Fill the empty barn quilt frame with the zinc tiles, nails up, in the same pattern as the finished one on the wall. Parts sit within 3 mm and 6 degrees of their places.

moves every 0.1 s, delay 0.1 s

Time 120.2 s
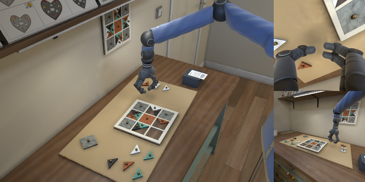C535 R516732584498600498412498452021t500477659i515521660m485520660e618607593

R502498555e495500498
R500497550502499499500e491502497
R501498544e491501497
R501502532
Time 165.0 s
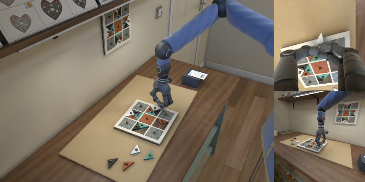C535 R535730539498600506568506427000t500487659i515513661m485506658e616601592

R504498445e466501485
R503498449501499500500e467501485
R502499455t500504497i500494497e469502484
R502502467e477502488
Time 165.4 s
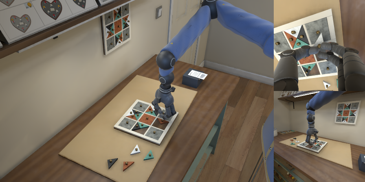C535 R536730517498600508569507428000t500486659i515513661m485506659e601601586

R501504479500500500500t500505497m500499500e485505492
R501508490
R502510496500499500500
R501505499t500504498i500494498m500501500
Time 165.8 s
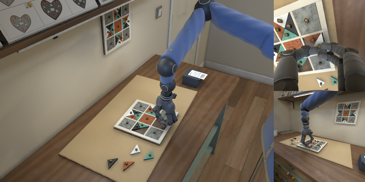C535 R537733507498600508569508428000t500487659i515513661m485505659e593602581

R501503499m500501500
hold
hold
hold
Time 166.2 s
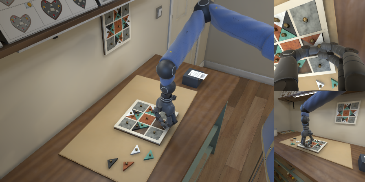C535 R537735507498600508570508429000t500486659i515512661m485506659e592604581

hold
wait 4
R500500497503500501500
R499502496504500502500
R499502496503500502500t500505497m500499500
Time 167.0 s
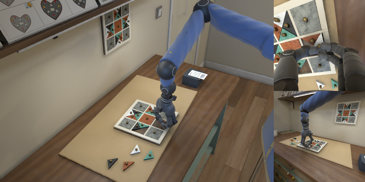C535 R537735506497599511570510429000t500486659i515512661m485506659e591604580

R501502498502500501500
R502501497i500494497
R502501495500500500500
R501502496498500499500
